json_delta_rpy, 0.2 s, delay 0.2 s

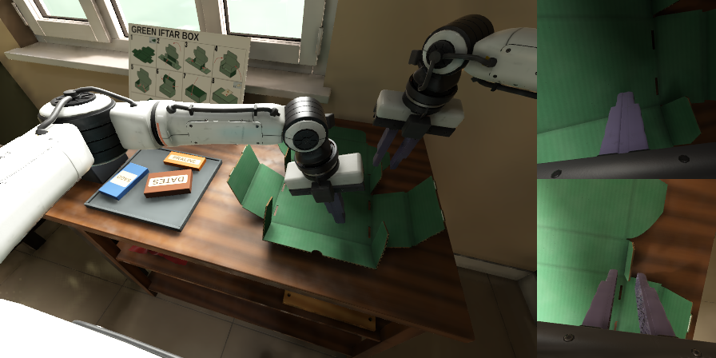R 604 -116 113, 19 1 -98, 2 -100 0, 26. L 473 -39 46, 14 -38 -92, 5 -92 39, 0. Base. Head 17 47. Camera 146 23 479, 65 20 -73, 29 -96 0

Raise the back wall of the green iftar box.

{"right": {"position": {"x": 29.4, "y": 0.4, "z": -6.2}, "grip": 0.00}, "left": {"position": {"x": -0.9, "y": -3.4, "z": -0.5}, "rotation": {"roll": -0.6, "pitch": -0.1, "yaw": 0.4}}}
